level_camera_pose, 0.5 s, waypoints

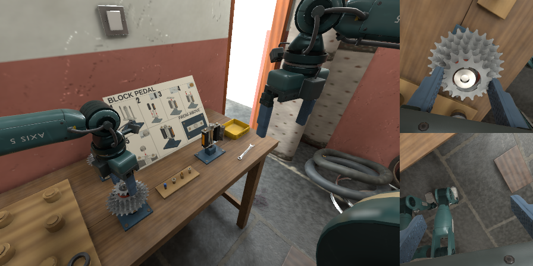R 187 204 332, 0 100 0, 91 0 41, 110. L -206 381 309, -1 100 1, 84 1 -54, 58. Base. Camera 508, 0 56 83, 100 0 0
R547551333500600500591500541110 L449595327499600501584501446058 B500500500

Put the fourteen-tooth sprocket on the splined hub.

L448596327499600501584501446048
